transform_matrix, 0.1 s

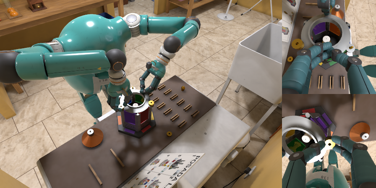R 432 -117 186, 0 1 -100, -10 -99 -1, 14, tips 0 -16 145, 12 13 147, -12 15 147. L 424 10 185, 0 -67 -74, -100 1 0, 0, tips 0 2 144, 12 -2 146, -12 -3 145. Base. Camera 847 -362 777, -51 44 -74, 65 76 0
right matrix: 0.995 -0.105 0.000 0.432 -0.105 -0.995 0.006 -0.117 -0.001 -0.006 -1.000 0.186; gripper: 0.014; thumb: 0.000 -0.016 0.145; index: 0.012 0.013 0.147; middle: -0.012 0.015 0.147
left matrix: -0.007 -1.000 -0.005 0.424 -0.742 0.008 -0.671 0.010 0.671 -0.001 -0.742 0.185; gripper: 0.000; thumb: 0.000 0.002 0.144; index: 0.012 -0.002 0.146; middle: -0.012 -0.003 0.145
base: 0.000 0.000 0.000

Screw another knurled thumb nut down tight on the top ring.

right matrix: 0.999 -0.047 -0.001 0.432 -0.047 -0.999 0.006 -0.117 -0.001 -0.006 -1.000 0.186; gripper: 0.000; thumb: 0.000 -0.015 0.145; index: 0.012 0.013 0.146; middle: -0.012 0.014 0.146
left matrix: -0.002 -1.000 -0.008 0.424 -0.746 0.007 -0.666 0.011 0.666 0.005 -0.746 0.180; thumb: 0.000 -0.007 0.139; index: 0.012 0.006 0.142; middle: -0.012 0.004 0.142
